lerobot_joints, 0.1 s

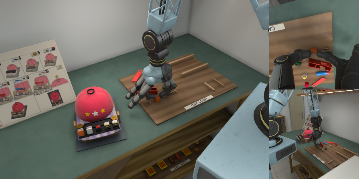R joints 6 32 1 135 -2 13 -62, 508 -45 40, 0 0 -100, 52 85 0, 15, tips 0 -21 158, 30 125 157, 0 18 160, -30 122 159. Torso joints 553. Camera 77 481 656, 56 -52 -64, -71 -70 -6
{"j1.pos": 6.2, "j2.pos": 31.8, "j3.pos": 0.7, "j4.pos": 134.7, "j5.pos": -2.3, "j6.pos": 13.5, "j7.pos": -62.2, "grip.pos": 10, "thumb_x.pos": 0.0, "thumb_y.pos": -20.5, "thumb_z.pos": 158.0, "index_x.pos": 30.3, "index_y.pos": 124.7, "index_z.pos": 157.0, "middle_x.pos": 0.0, "middle_y.pos": 17.6, "middle_z.pos": 159.8, "ring_x.pos": -30.3, "ring_y.pos": 122.2, "ring_z.pos": 159.3, "t1.pos": 553.1}

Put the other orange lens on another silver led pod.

{"j1.pos": 6.2, "j2.pos": 31.8, "j3.pos": 0.7, "j4.pos": 134.7, "j5.pos": -2.2, "j6.pos": 13.5, "j7.pos": -62.2, "grip.pos": 5, "thumb_x.pos": 0.0, "thumb_y.pos": -16.6, "thumb_z.pos": 158.0, "index_x.pos": 30.3, "index_y.pos": 123.9, "index_z.pos": 157.3, "middle_x.pos": 0.0, "middle_y.pos": 12.7, "middle_z.pos": 159.8, "ring_x.pos": -30.3, "ring_y.pos": 124.9, "ring_z.pos": 156.8, "t1.pos": 553.1}
